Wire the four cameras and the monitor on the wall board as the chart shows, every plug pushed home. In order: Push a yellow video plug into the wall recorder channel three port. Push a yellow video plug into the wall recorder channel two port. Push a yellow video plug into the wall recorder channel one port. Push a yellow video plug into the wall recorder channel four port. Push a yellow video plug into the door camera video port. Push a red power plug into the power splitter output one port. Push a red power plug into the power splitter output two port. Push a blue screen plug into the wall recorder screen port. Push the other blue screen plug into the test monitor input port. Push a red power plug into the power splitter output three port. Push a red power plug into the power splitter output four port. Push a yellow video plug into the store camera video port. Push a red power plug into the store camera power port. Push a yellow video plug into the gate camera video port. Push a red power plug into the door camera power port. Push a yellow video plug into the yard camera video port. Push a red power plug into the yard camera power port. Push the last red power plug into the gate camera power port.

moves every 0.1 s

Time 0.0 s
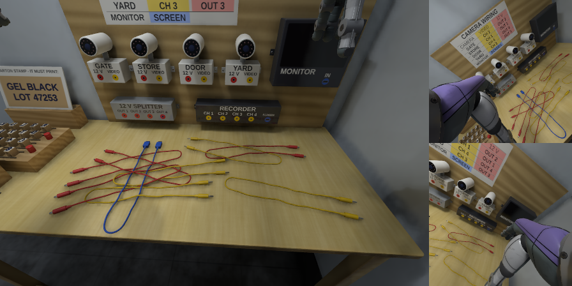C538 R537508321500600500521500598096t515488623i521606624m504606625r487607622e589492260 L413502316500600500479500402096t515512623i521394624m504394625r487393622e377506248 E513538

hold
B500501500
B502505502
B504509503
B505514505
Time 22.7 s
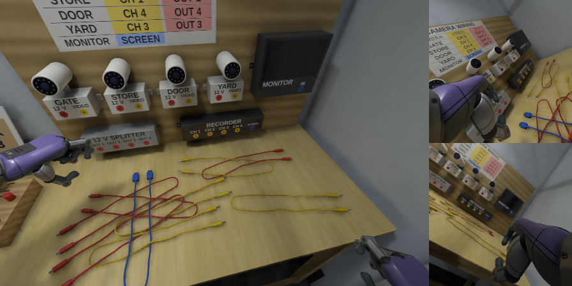C543 R572607278494582557492443582018t517524606i517570608m506543575r490540566e559575161 L419582319520590539458544420018t517476606i517430608m506457574r490460566e398589220 E500543

B501467470
B502470473
B502473475
B502476478
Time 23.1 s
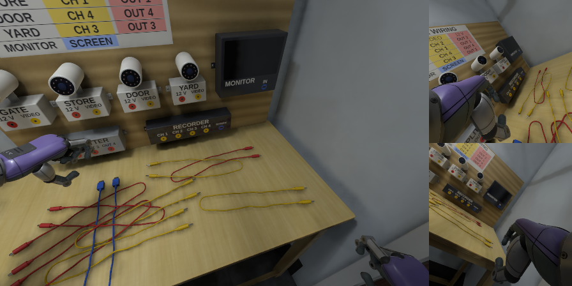C543 R572607278494582557492443582018t517524606i517570608m506543575r490540566e559575161 L419582319520590539458544420018t517476606i517430608m506457574r490460566e398589220 E500543

B501481482
B501486487
B501491492
B500495496
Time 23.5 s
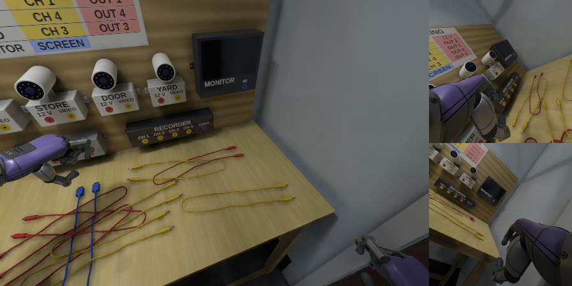C543 R572607278494582557492443582018t517524606i517570608m506543575r490540566e559575161 L419582319520590539458544420018t517476606i517430608m506457574r490460566e398589221 E500543

hold
hold
hold
hold
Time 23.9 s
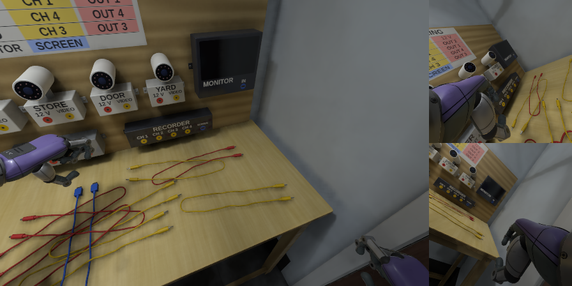C543 R572607278494582557492443582018t517524606i517570608m506543575r490540566e559575161 L419582319520590539458544420018t517476606i517430608m506457574r490460566e398589221 E500543

hold
hold
hold
L511503502499499498500t500496500i500504500
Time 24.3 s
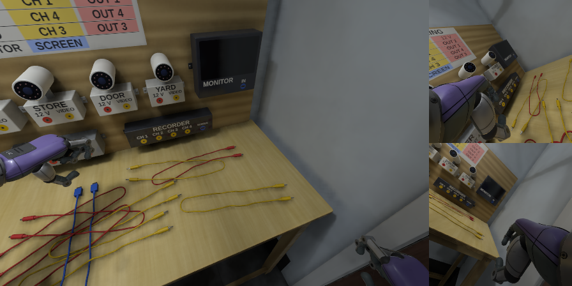C543 R572607278494582557492443582018t517524606i517570608m506543575r490540566e559575161 L419582319520590539459544420018t517476606i517430608m506457574r490460566e398589221 E500543

L525506503498497495500t500493498i501508497m500500499r500500499
L539509505497496493500t500498500i500502500m500499500r500500501
L551512507496495491500t500496499i501506498m500500499r500500499e525519511
L556514508495494489500t501487495i502513494m500500497r500500497e533522513
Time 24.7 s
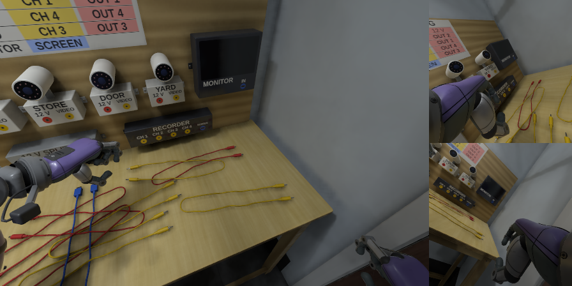C543 R572607278494582557492443582018t517524606i517570608m506543575r490540566e559575161 L438586322528589535469544415010t517471605i518436607m506456574r490460566e404594223 E500543

L559514508495494488500t500501500i500501500m500500501r499500500e540523513
L560514507495494489500t500504502i499494503m500500501r500500501e545522513
L559514507494494490500i498491504m500500502e548519512
L559515508494494491500
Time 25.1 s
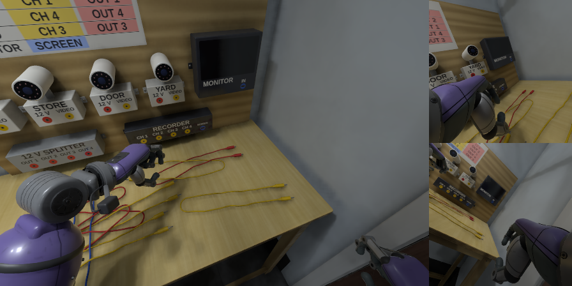C543 R572607278494582557492443582018t517524606i517570608m506543575r490540566e559575161 L461592325539587532483541410011t517471606i517435608m506457574r490460566e423603229 E500543

L560515508493494493500e537509512
L561514508493494494500t500501500e520503517
L558514508493494495500e510499523
L559515508491494496500e512496529
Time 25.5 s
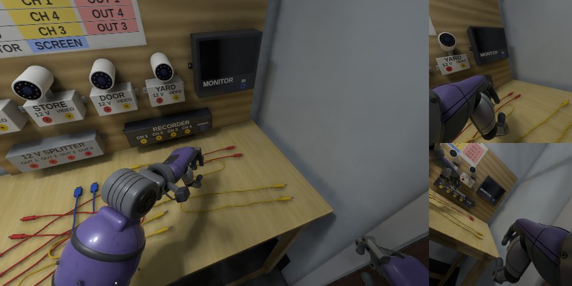C543 R572607278494582557492443582018t517524606i517570608m506543575r490540566e559575161 L491599329545586525496530405013t517473606i517434608m506457574r490460566e435605237 E500543

L559514508491494497500e515493534
L559514508491494498500e517490539
L560515508490494498500e521486543
L559514508489494499500e525482544
